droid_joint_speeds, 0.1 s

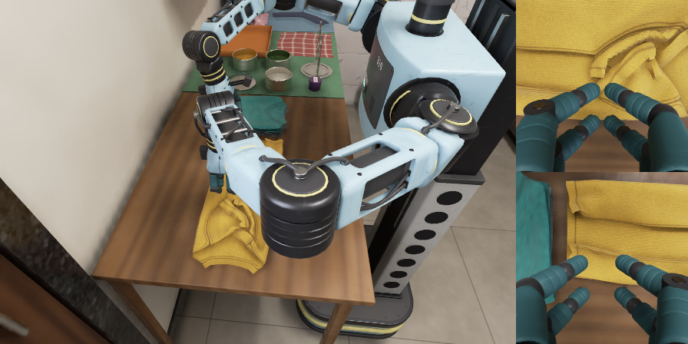R joints 106 17 -111 81 121 -85 -33, 455 -48 123, -26 0 -97, 0 100 0, 25, tips 18 -21 131, 19 20 131, -19 21 131, -19 -21 131. L joints 99 46 -104 111 92 -80 -26, 440 156 85, 0 0 -100, 0 100 0, 3, tips 19 10 131, 19 -10 131, -19 -10 131, -19 10 131. Torso joints 644. Base. Camera 301 645 658, 9 -68 -72, -99 -11 -2

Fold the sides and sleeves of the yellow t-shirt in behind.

[0.00, 0.02, 0.00, 0.01, 0.00, 0.00, -0.02, 0.77, 0.000, 0.000, 0.000, 0.000, 0.000, 0.000, 0.000, 0.000, 0.000, 0.000, 0.000, 0.000, 0.00, -0.03, 0.00, -0.02, 0.00, -0.01, 0.01, 0.97, 0.000, 0.000, 0.000, 0.000, 0.000, 0.000, 0.000, 0.000, 0.000, 0.000, 0.000, 0.000, 0.000, 0.023, -0.053, 0.25]
